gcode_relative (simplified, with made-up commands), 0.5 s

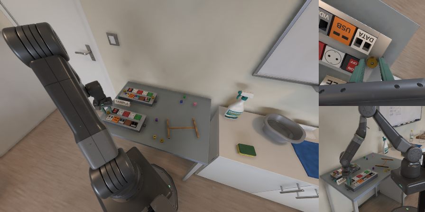R 523 -139 57, 0 0 -100, 48 88 0, 31. Base. Head -43 50. Camera -112 -54 737, 47 -44 -76, -69 -73 0

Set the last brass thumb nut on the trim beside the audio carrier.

G91 G1 X-33.3 Y-11.8 Z16.0 A0.3 B-0.2 C5.3 S31.1
